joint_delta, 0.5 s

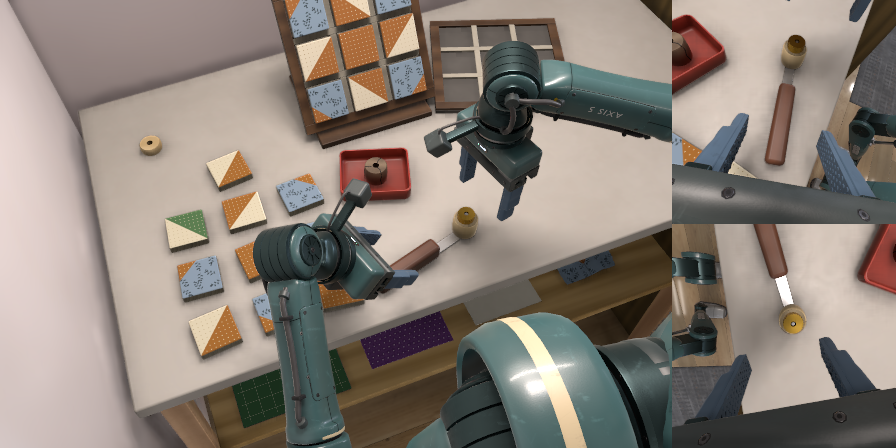R joints 72 -5 -71 74 -114 103 141, 449 91 104, 0 1 -100, 93 37 0, 70. L joints 1 26 14 120 69 -98 132, 396 239 69, 30 -63 -71, -90 -43 -1, 70. Torso joints 385. Base. Camera -79 356 837, 58 -6 -81, -18 -98 -6

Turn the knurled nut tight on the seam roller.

R560582460617599494562500 L500583531522590502548501 T499 B500500500
